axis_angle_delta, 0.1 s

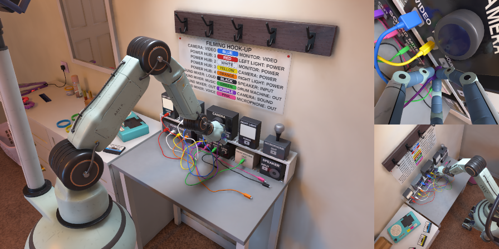R 634 -76 148, 75 -1 -67, 34 -85 40, 7, tips 0 -13 146, 7 4 144, -12 7 147. Base. Camera -289 -666 863, 65 56 -51, 64 -77 -4

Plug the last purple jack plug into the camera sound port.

position: 0.2 -0.1 -0.1; rotation: 0.15 -0.94 -0.32 0.1; gripper: 0.0; thumb: 0.0 0.4 -0.1; index: 0.1 0.1 0.0; middle: 0.3 -0.5 -0.2
base: 0.0 0.0 0.0
